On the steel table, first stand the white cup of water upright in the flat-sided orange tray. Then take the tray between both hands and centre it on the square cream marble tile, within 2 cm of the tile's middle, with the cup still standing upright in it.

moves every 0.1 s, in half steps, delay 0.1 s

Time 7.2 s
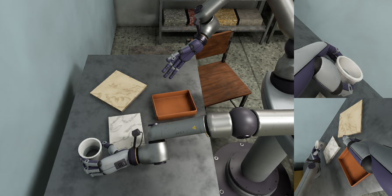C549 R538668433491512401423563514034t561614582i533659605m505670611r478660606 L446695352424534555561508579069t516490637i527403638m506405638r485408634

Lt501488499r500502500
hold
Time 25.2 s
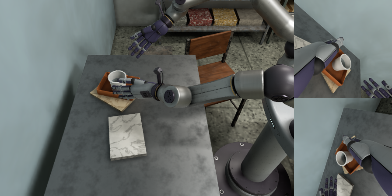C549 R490656457451513414450577540034t561614582i533659605m505670611r478661606 L489664421489522597589460519034t561386582i533341605m505329610r478340606

Rm500499500 L500502500
hold
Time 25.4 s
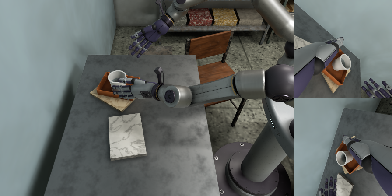C549 R490656457451513414450577540033t561614582i533659605m505670611r478660605 L489665421489522597589460519034t561386582i533341605m506329610r478340606

hold
Rm500501500
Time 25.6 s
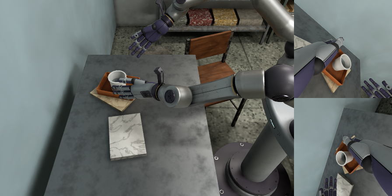C549 R490656457451513414450577540033t561614582i533659605m506669611r478660605 L489665421489522597589460519034t561386582i533341605m506329610r478340606

hold
hold
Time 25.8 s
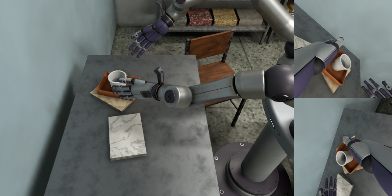C549 R490656457451513414450577540034t561614582i533659605m506670611r478660605 L489665421489522597589460519034t561386582i533341605m505329610r478340606

hold
Rm500501499
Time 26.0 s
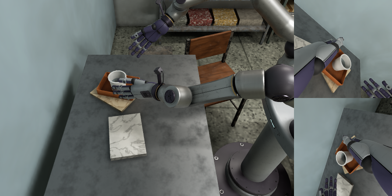C549 R490656457451513414450577540034t561614582i533659605m506670611r478660605 L489665421489522597589460519034t561386582i533341605m505329610r478340606

Rm500499500
hold
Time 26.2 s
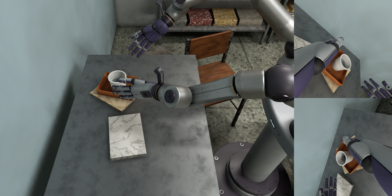C549 R490656457451513414450577540034t561614582i533659605m506671610r478660605 L489665421489522597589460519034t561386582i533341605m505329610r478340606

Rm500499500
hold
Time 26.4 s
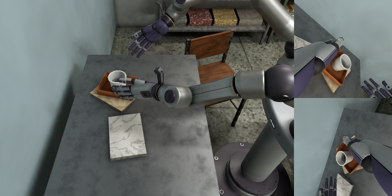C549 R490656457451513414450577540033t561614582i533659605m505669611r478660605 L489665421489522597589460519034t561386582i533341605m505329610r478340606

Rm500501500
hold
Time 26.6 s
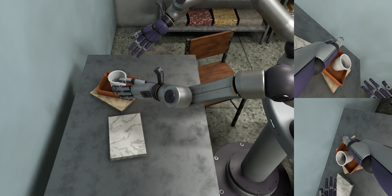C549 R490656457451513414450577540033t561614582i533659605m506670611r478660605 L489665421489522597589460519034t561386582i533341605m506329610r478340606

hold
hold
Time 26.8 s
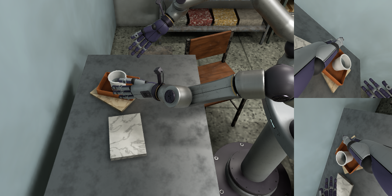C549 R490656457451513414450577540034t561614582i533659605m506670611r478660605 L489665421489522597589460519034t561386582i533341605m505329610r478340606

Rm500500499
Rm500499500
hold
hold
Rm500501500
hold
hold
hold
Rm500500499
Rm500499500
done
